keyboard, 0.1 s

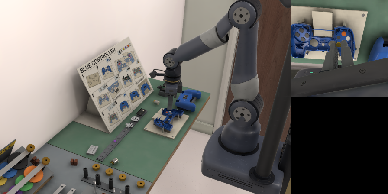R 135 792 1259, 1 100 0, 9 0 100, 9. Base. Camera 858, 2 51 86, 100 -4 0

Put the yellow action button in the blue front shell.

> a1 f6 x3
